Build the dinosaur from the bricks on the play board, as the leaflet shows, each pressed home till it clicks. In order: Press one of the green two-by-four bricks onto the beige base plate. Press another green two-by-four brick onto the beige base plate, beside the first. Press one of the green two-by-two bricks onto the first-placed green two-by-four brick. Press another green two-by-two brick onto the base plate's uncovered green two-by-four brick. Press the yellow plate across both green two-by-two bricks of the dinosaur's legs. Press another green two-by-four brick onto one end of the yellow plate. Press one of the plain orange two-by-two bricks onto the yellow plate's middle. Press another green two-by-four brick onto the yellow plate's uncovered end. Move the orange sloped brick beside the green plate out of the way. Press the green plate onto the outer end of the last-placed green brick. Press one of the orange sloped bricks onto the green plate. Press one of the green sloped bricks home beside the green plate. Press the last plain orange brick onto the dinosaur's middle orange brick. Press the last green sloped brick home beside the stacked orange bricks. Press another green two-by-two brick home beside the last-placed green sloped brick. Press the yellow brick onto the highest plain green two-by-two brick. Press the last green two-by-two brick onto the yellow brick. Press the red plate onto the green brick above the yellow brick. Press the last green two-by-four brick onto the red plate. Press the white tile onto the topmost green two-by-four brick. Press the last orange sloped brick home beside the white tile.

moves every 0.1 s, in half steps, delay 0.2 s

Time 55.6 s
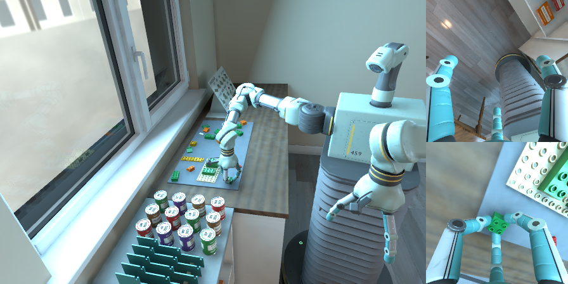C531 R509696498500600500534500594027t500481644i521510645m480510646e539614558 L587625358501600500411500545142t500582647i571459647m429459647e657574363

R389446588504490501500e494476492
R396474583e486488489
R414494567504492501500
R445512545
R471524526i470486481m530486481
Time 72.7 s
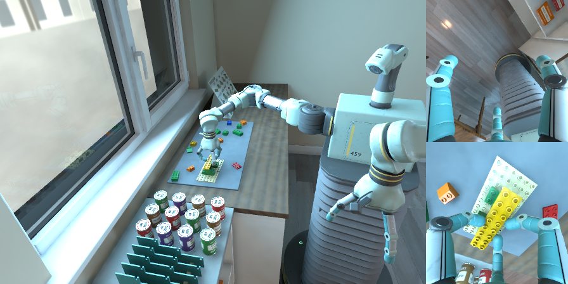C531 R489688524499600500596501472034t500470633i519513631m481513631e548619563 L587625358501600500411500545142t500582647i571459647m429459647e657574363

R507498504505500509500
R507500504505500509500
R506502502504500508500
R504504501
R502506501
R502508501
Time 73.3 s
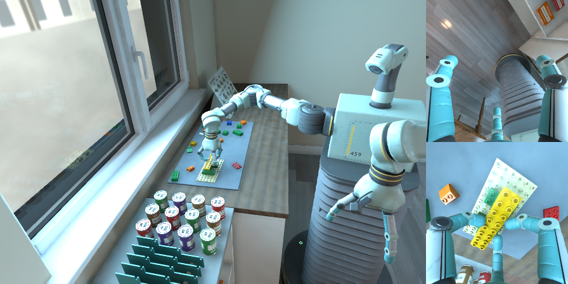C531 R490689524494600503596506473034t500470633i519513631m481513631e549619564 L587625358501600500411500545142t500582647i571459647m429459647e657574363

R502510501
hold
hold
hold
hold
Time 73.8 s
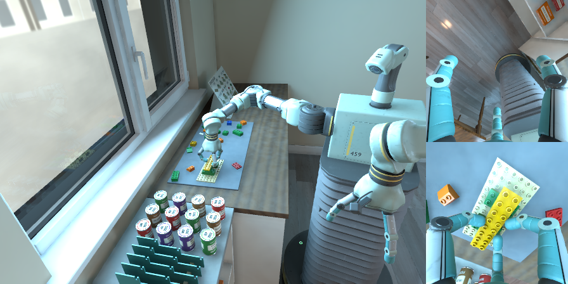C531 R489690525493600503596507473035t500470633i519513631m481513631e549619564 L587625358501600500411500545142t500582647i571459647m429459647e657574363

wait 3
R503498500
R503496500t500501500i504501501m496501501
Rt500497502i509503503m491503503
Rt500497501i510504504m490504504
Rt500496501
Rt500498501
hold
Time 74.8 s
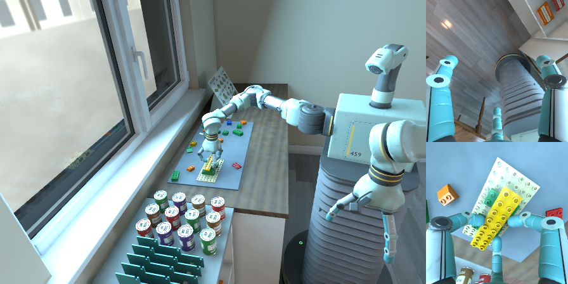C531 R489691524493600503596507473046t500468634i526515634m474515634e549619564 L587625358501600500411500545142t500582647i571459647m429459647e657574363

hold
R503488503
R503482503
R504474501
R503472500
R503478500
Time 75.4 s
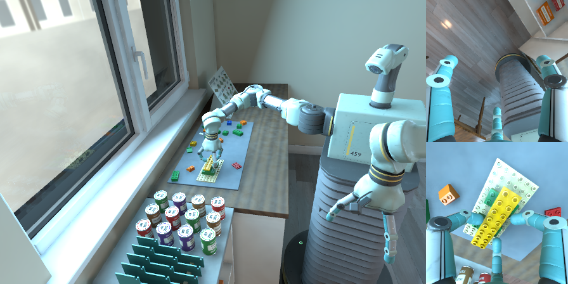C531 R489689525493600503596507473052t500466635i529517635m471517635e549619565 L587625358501600500411500545142t500582647i571459647m429459647e657574363

hold
hold
hold
hold
R492492504498500496500t500506498i496498498m504498498
R482488506498500493500
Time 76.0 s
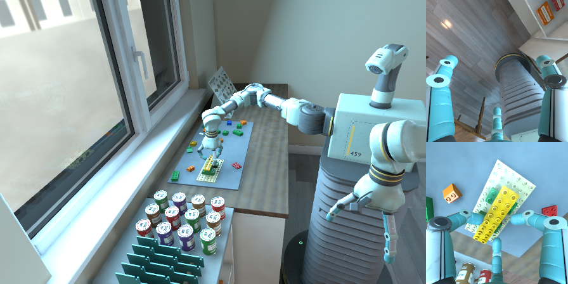C531 R490686524493600503596507473052t500466635i529517635m471517635e549617565 L587625358501600500411500545142t500582647i571459647m429459647e657574363

R470488509495500491500
R466492511493500489500i498499499m502499499
R472498508e471506482 Le497502500
R483506505t500497501
R495510503t500501500
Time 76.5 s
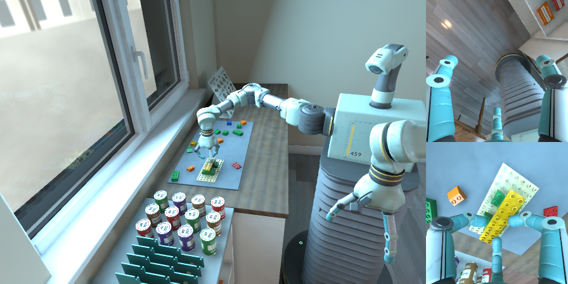C531 R485685525498600501596502473042t500472633i525515633m475515633e546616563 L587625358501600500411500545142t500582647i571459647m429459647e657574363

R500512503t500501500
R502512501
R503514500
R503514500
R503516500
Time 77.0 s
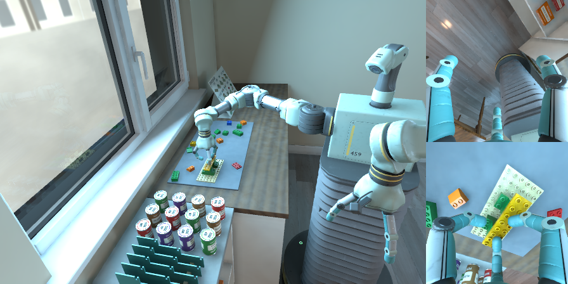C531 R484688526500600500596500473041t500472633i525515633m475514633e544618561 L587625358501600500411500545142t500582647i571459647m429459647e657574363

R504518501
R502522501501500498500
R500526503m500500502
R500528503m500501503
Ri500502504
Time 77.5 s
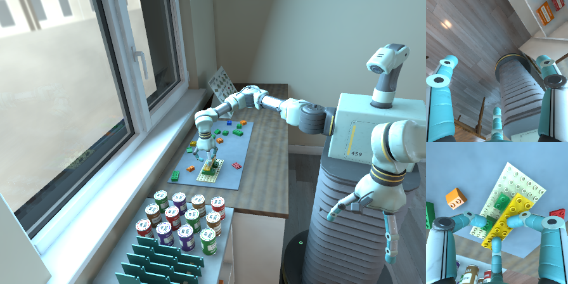C531 R484689525500600500596500473039t500472633i524513630m476513630e544618561 L587625358500600500411500545142t500582647i571459647m429459647e657574363

R502522504m499501505
R501522506
Ri500503506m499502506
Ri500504506m498503506
Ri500504507m498503507
Ri500505507
Rm497504507
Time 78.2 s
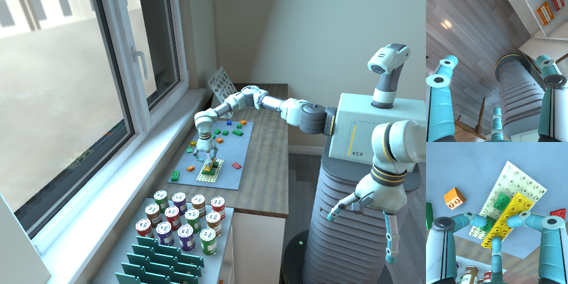C531 R484690525500600500596500472039t500472633i524512630m477513630e543619561 L588625358500600500411500545142t500582647i571459647m429459647e656574363

Ri500506507m497504507
hold
R501522506m496505507
R501512506i501507507
R501500506m496505507
R502488504
R502478504m495505506e507496504
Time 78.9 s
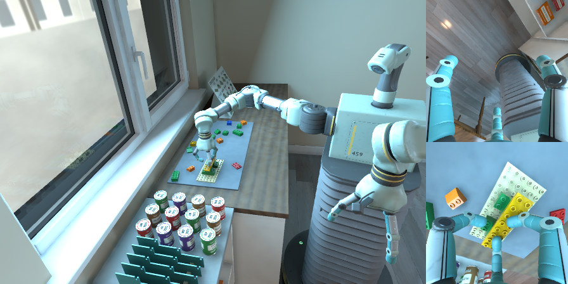C531 R484689525500600500596500473038t500472633i522514633m477513632e543618561 L588625358500600500411500545142t500582647i571459647m429459647e656574363

R505472504i504504503
R506466502i504503501m495503503
R507466501i501497497m500499498
R504468501i499495495m503496495
R503478500
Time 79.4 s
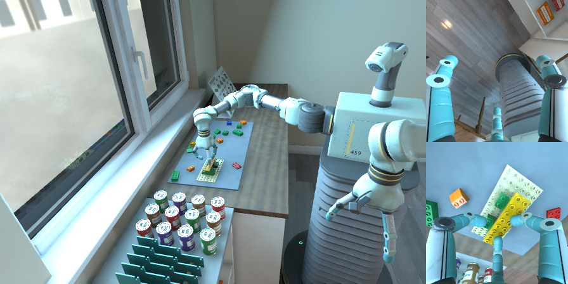C531 R483686526500600500596500473046t500472633i526519638m472518638e544617561 L587625358501600500411501545142t500582647i571459647m429459647e657574363

Rm502498497
Ri500499499
hold
hold
hold
Rt500498502i502501502m498501502
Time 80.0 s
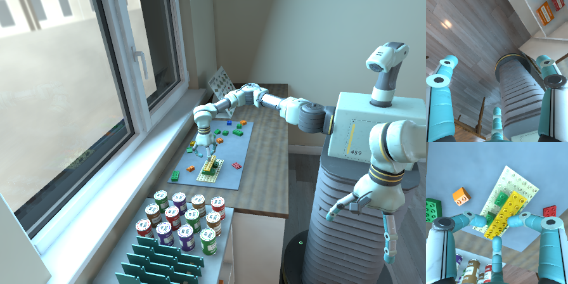C531 R484683526500600500596500473040t500472633i524514633m476514633e544615561 L587625358501600500411500545142t500582647i571459647m429459647e657574362

Rt500490508i512507510m488507510
R502496501t500472514i529517515m471516515
Rt500454511i537522511m462521511
Rt500464505i533519503m467519503
Rt500480500i519511499
Rt500490498i509505498m491505498
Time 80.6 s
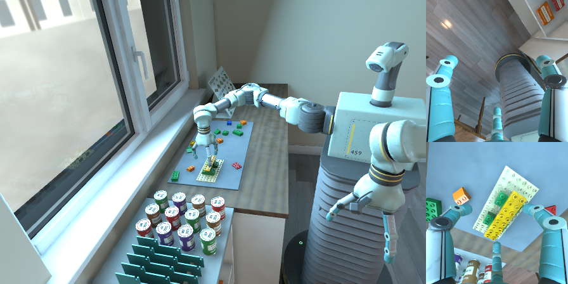C531 R484683526500600500596500473117t500434649i557533649m443533649e544615561 L587625358501600500411500545142t500582647i571459647m429459647e657574362

Rt500497499
Rt500496499
hold
hold
Rt500512500i492495500m508496500
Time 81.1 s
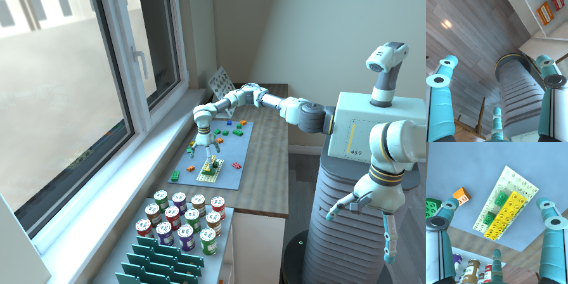C531 R484683526500600500596500473142t500420647i571541646m429541647e544615561 L587625358501600500411500545142t500582647i571459647m429459647e657574362

Ri489494500m511494500
Rt500511500i490494500m510495500
Rt500507500i490494500m509495500
Rt500506500i490494500m510494500
Rt500505500i490494500m510494500
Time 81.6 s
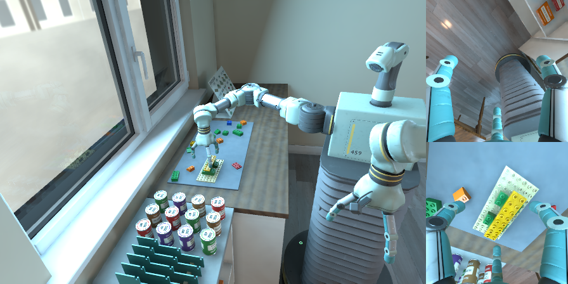C531 R484683526500600500596500473122t500431647i559534647m440535647e544615561 L587625358501600500411500545142t500582647i571459647m429459647e657574362

Rt500505500i490494500m509494500
Rt500507500i490494500m510494500
Rt500508500i490494500m510494500
Rt500508500i490494500m510494500
Rt500508500i496498500m504498500
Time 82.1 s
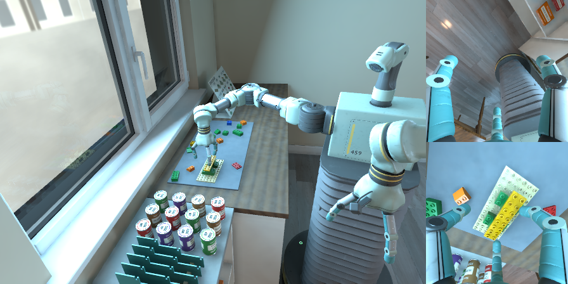C531 R484683526500600500596500473091t500442647i544525647m456525647e544615561 L587625358501600500411500545142t500582647i571459647m429459647e657574362

Rt500508500i495498500m505498500
Rt500509500m504498500
Rt500501499m503498499
Rt500504499i492495498m508495498
Rt500502500i500499500m501500500
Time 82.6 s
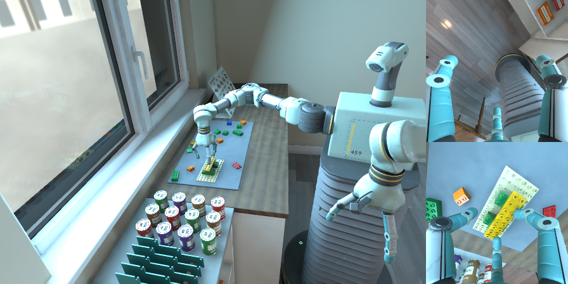C531 R484683526500600500596500473069t500455647i535521647m464521647e544615561 L587625358501600500411500545142t500582647i571459647m429459647e657574362

Rt500505499i496497499m504498499
Rt500503500i503502501m497502501
Rt500503500
hold
hold
hold
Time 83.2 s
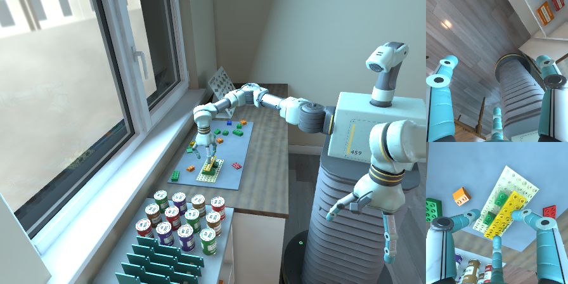C531 R484683526500600500596500473063t500459646i533519647m467520646e544615561 L587625358501600500411500545142t500582647i571459647m429459647e657574362

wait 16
R494488498500498503500
R475470493502494504500
R440456482506488508500
R399454469511482512500
R362466457516476515500e399486412
R338484448519472518500e384500389
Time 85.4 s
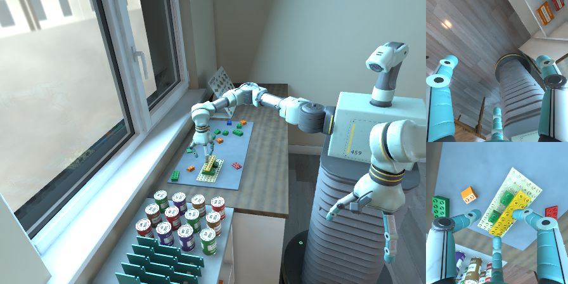C531 R479679525498600502597502476064t500460646i534520647m466520647e542614560 L587625358501600500411500545142t500582647i571459647m429459647e657574362

R340514449520470516500e388514380
R359546454519474515500e403522385
R396566469514480511500e426522404
R437570482e451520434
R469554493505494507500e472514462
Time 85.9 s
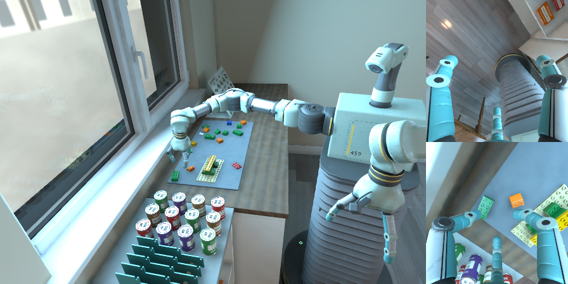C531 R450680516488599511599513493064t500460646i534520647m466520647e523613541 L587626358501600500411500545142t500582647i571459647m429459647e657574363

R488532498e486510479
hold
hold
hold
hold
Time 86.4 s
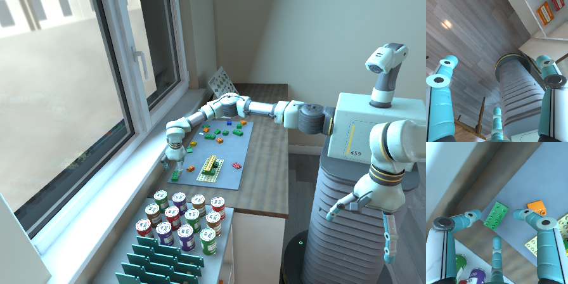C531 R444689514484598514599516498064t500460646i534520647m466520647e517616533 L587625358501600500411500545142t500582647i571459647m429459647e657574363

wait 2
R506502499
R507506501
R507516501
R506524502
R504532501
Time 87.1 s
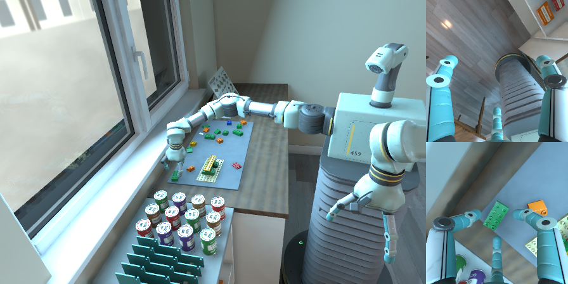C531 R444690514484598514599516498064t500460646i534520647m466520647e517616533 L587625358501600500411500545142t500582647i571459647m429459647e657574363

R503534500
R503528500
R503520500
hold
hold
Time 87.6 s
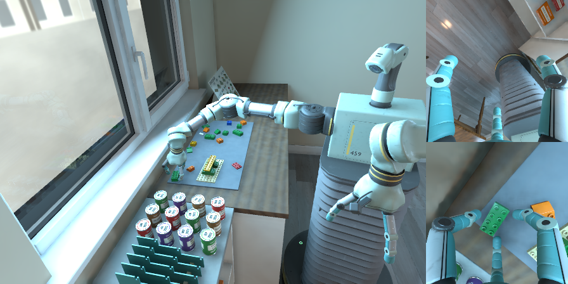C531 R444696514484598514599516498064t500460646i534520647m466520647e517617532 L587625358501600500411500545142t500582647i571459647m429459647e657574363

hold
Rt500504500i496497500m504498500
Rt500511500i489494500m511494500
Rt500511500i489494500m511494500
Rt500511501i489493500m511493500
